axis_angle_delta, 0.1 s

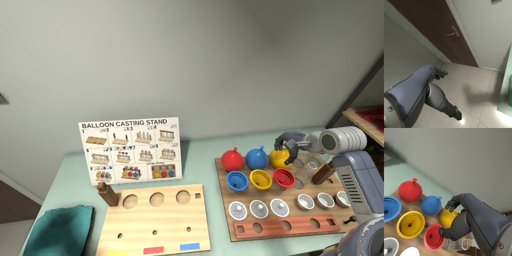R 450 -404 1025, -1 0 -100, 100 -6 -1, 51, tips 15 14 124, 24 79 125, 6 79 125, -10 40 66, -21 39 60. L 161 683 1245, 0 -1 -100, -60 -80 0, 96, tips 15 12 123, 21 -106 124, 4 -106 125, -13 -107 122, -28 -104 102. Base. Camera 113 -10 1546, 71 -9 -70, -13 -99 0

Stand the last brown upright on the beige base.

right position: -0.6 -5.2 0.1; rotation: -0.67 -0.39 -0.63 0.2; gripper: 5.1; thumb: 0.0 0.0 0.0; index: 0.0 0.0 0.0; middle: 0.0 0.0 0.0; ring: 0.0 0.0 -0.1; little: 0.0 0.0 0.0
left position: 0.0 0.0 0.0
